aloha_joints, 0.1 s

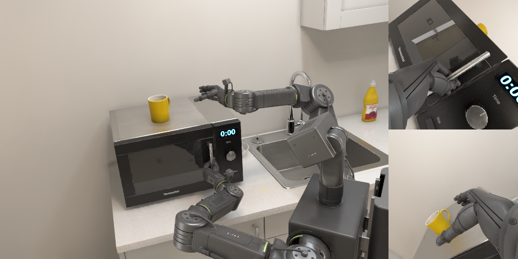R joints 156 41 -121 105 -126 73 -16, 572 -212 362, 94 30 -14, 31 -95 7, 81, tips 13 -13 102, 17 92 103, 3 92 104, -11 93 101, -24 88 85. L joints 97 8 -105 103 163 61 30, 523 -197 98, 25 -95 21, -97 -26 -1, 0, tips 13 -45 101, 19 -40 105, 5 -40 103, -10 -36 100, -23 -39 92. Torso joints 595. Camera -103 906 794, 49 -77 -40, -86 -50 -9
[1.693, 0.134, -1.829, 1.800, 2.852, 1.070, 0.522, 0.00, 0.013, -0.045, 0.101, 0.019, -0.040, 0.105, 0.005, -0.040, 0.103, -0.010, -0.036, 0.100, -0.023, -0.039, 0.092, 2.715, 0.719, -2.109, 1.829, -2.191, 1.274, -0.287, 1.00, 0.013, -0.013, 0.102, 0.017, 0.092, 0.103, 0.003, 0.092, 0.104, -0.011, 0.093, 0.101, -0.024, 0.088, 0.085, 0.595]

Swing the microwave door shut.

[1.677, 0.115, -1.811, 1.759, 2.847, 1.050, 0.517, 0.00, 0.018, -0.073, 0.081, 0.015, -0.019, 0.092, 0.004, -0.034, 0.099, -0.010, -0.035, 0.100, -0.022, -0.038, 0.091, 2.714, 0.720, -2.109, 1.821, -2.188, 1.269, -0.294, 1.00, 0.013, -0.013, 0.102, 0.018, 0.091, 0.104, 0.003, 0.092, 0.104, -0.011, 0.093, 0.101, -0.024, 0.089, 0.085, 0.593]
